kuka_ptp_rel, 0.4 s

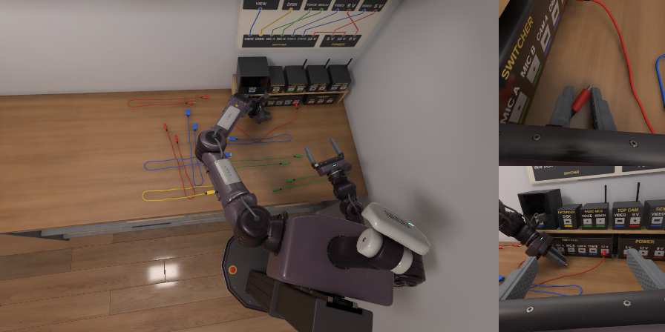R joints -12 18 -26 128 -5 -22 12, 490 1 189, 83 56 -9, 56 -83 0, 110. L joints 75 42 -100 56 -32 32 55, 671 225 17, 33 -62 -71, -88 -47 0, 21. Torso joints 642. Base. Camera -25 309 1149, 34 -4 -94, 22 -97 12

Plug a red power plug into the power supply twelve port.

L: PTP_REL {A1 -0.03, A2 0.12, A3 -0.01, A4 0.06, A5 0.02, A6 0.04, A7 -0.05}
